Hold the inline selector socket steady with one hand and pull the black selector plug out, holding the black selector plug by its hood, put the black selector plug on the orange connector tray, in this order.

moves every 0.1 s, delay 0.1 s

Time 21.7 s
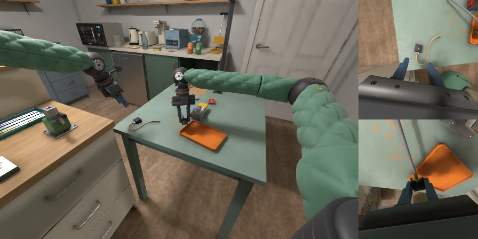C534 R514612400509590457598500521031e625560373 L437591411526593527572500431048e364498290

R535498478500481500500
R535500478500481499500
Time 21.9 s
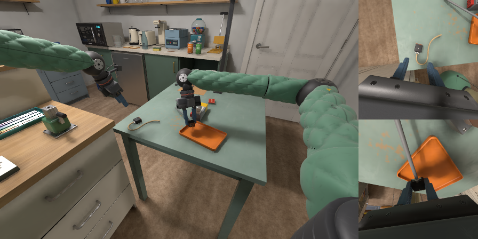C534 R522612395515590459594500534031e630560369 L437591411526593527572500431048e364498290

R534503478500482499500e519502487
R528510483500486500500e517502488
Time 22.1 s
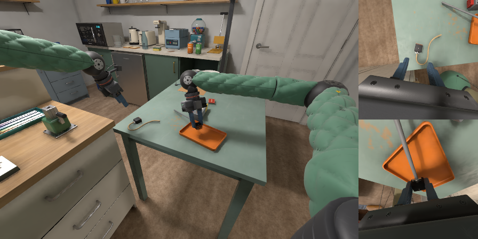C534 R531612390522590463586500550031e638561364 L437591411526593527572500431048e363498290

R520516487500491500500 L499499498
R511518492
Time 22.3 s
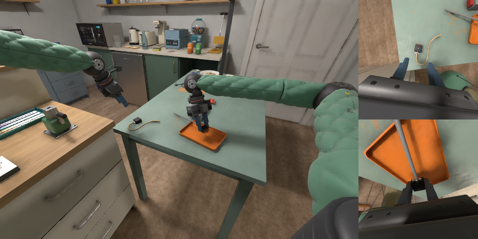C534 R536614387525590465582500557031e640561363 L437591411526593527572500431048e363499291

R505517496
R501511498500500500500
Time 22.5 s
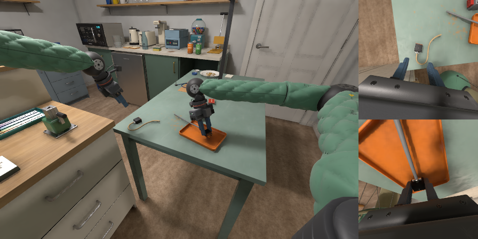C534 R538619385526590465580500560031e642562361 L437591411526593527572500431048e363499290

R500506499
hold
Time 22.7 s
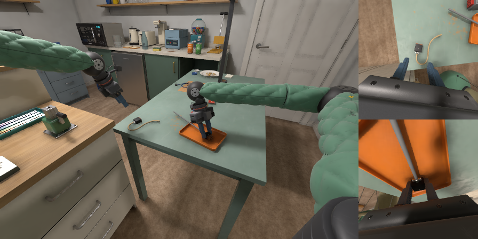C534 R539622385526590465580500560031e643563361 L437591411526593527572500431048e363499290

hold
hold
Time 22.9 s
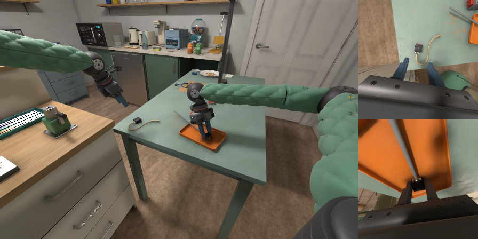C534 R539623385526590465580500560031e643564361 L437591411526593527572500431048e363499290

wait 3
R498499499
hold
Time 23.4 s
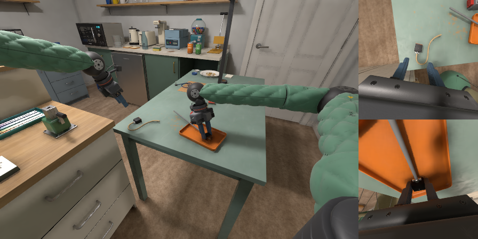C534 R539623385526590465580500560031e643564361 L437591411526593527572500431048e363499290

hold
L499498498
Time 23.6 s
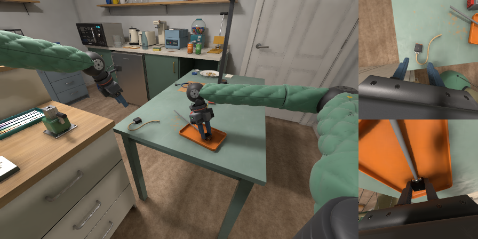C534 R538623385526590465580500560031e642564361 L437591411526593527572500431048e363499290

R500498498500500500519
hold
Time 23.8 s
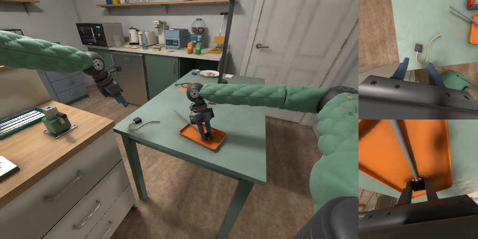C534 R539623385526590465580500560031e642564361 L437591410526593527572500431048e363499290

R500498499
hold
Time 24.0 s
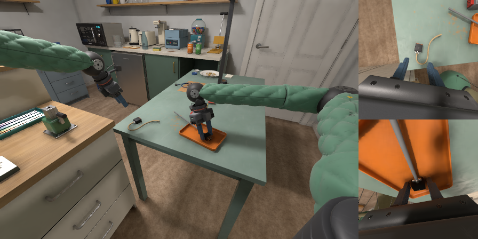C534 R539623385526590465580500560050e642564361 L437591410526593527572500431048e363499290

R499497500
R497490502
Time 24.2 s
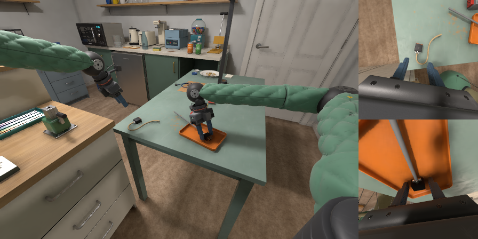C534 R539623385526590465580500560050e642564361 L437591410526593527572500431048e363499290

R495481505
R493468508
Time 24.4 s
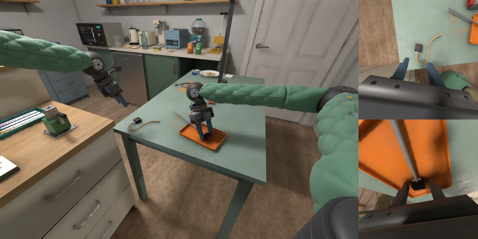C534 R538621386526590465580500560050e642563361 L437591410526593527572500431048e363499290

R491457509e486487509
R493451506e487485509
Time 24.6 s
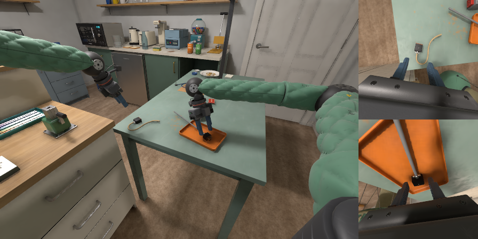C534 R537615388526590465580500560050e641562362 L437591410526593527572500431048e363499290

R496451502e491483506
R499459500e492479504
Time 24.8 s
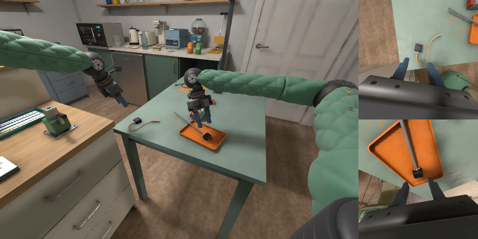C534 R535605390526590465580500560050e639558364 L437591410526593527572500431048e363499290

R499466500e494475503 Le504504507
R500481499e495484502
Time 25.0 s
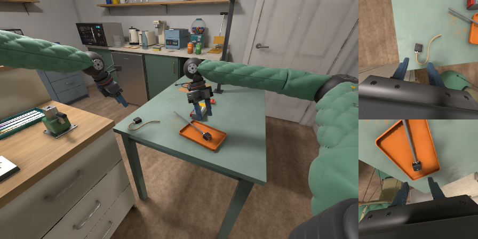C534 R535596390526590465580500560050e638553364 L437591410526593527572500431048e363499290

hold
hold
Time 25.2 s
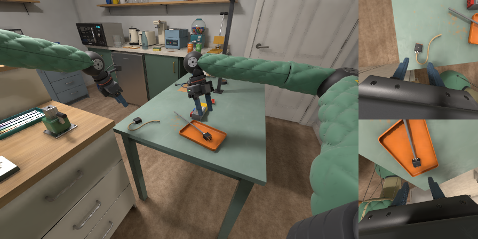C534 R535591390526590465580500560050e638549363 L437591410526593527572500431048e364498290

hold
hold
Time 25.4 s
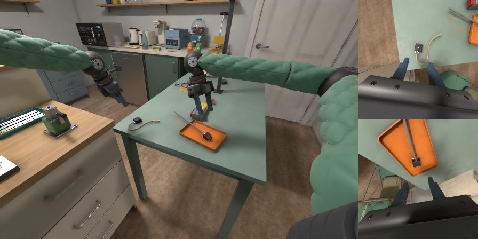C534 R535591390526590465580500560050e638548363 L437591410526593527572500431048e364498290

R499498498
hold
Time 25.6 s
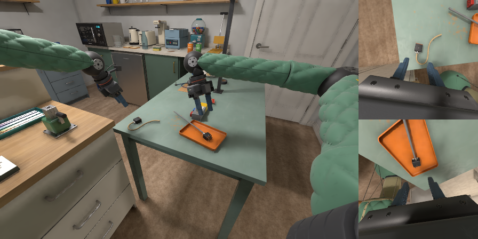C534 R535591390526590465580500560050e638548363 L437591410526593527572500431048e364498290

hold
hold
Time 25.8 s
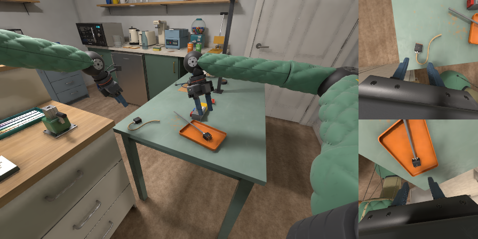C534 R535591390526590465580500560050e638548363 L437591410526593527572500431048e364498290

hold
hold
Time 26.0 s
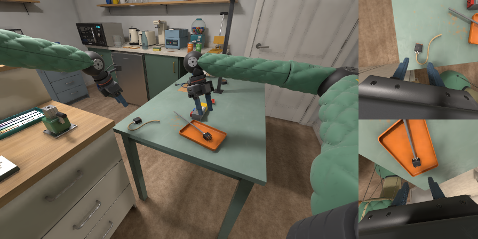C534 R535591390526590465580500560050e638548363 L437591410526593527572500431048e364498290

hold
hold
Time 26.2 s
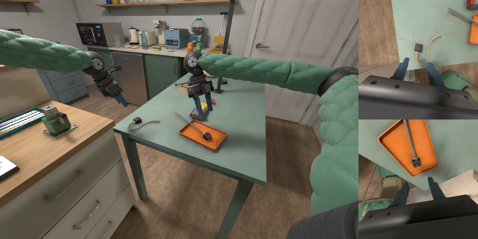C534 R535591390526590465580500560050e638548363 L437591410526593527572500431048e364498290

hold
hold
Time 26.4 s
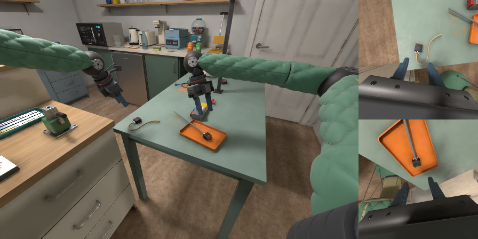C534 R535591390526590465580500560050e638548363 L437591410526593527572500431048e364498290

done
